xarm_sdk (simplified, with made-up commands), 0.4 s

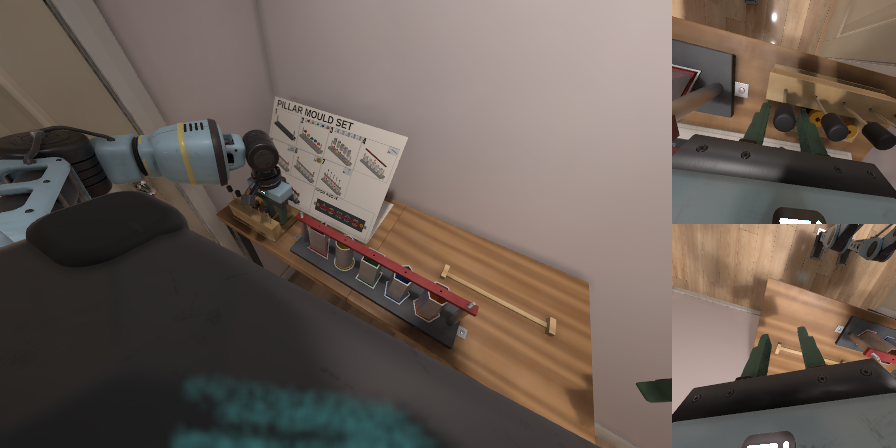R 337 -331 196, 0 0 -100, -41 91 0, 38. L 431 391 56, -2 0 -100, 9 100 0, 37. Base. Head 28 51. Camera 123 36 552, 56 30 -77, 47 -88 0
right.set_servo_cartesian([336.9, -330.9, 195.8, -179.9, -0.3, -155.5])
right.set_gripper_position(293)
left.set_servo_cartesian([431.0, 391.0, 56.1, -179.9, -1.1, 174.6])
left.set_gripper_position(289)
base.move(0.0, 0.0, 0.0)
head.move(28.0, 50.8)

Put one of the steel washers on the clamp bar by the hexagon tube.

right.set_servo_cartesian([337.8, -330.4, 195.8, -179.8, -0.3, -155.5])
left.set_servo_cartesian([428.6, 390.8, 36.3, -179.9, -1.2, 174.6])
left.set_gripper_position(293)
base.move(0.0, -0.1, 0.0)
head.move(27.9, 50.8)
